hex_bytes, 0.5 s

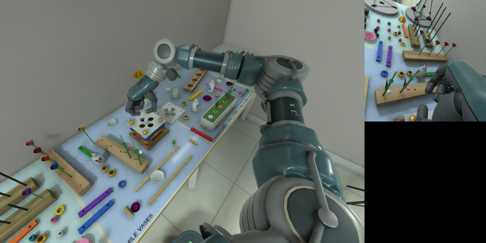R -140 390 374, -1 98 -18, -94 -8 -35, 10, tips 18 29 106, 18 65 108, 6 44 74, -10 40 66, -21 39 60. Base. Head -34 49. Camera 628, 0 75 66, 100 0 0

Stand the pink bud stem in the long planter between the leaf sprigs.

8CFAA084E8C5837392E40800800800800800800800800800800800800800800800800800800800800
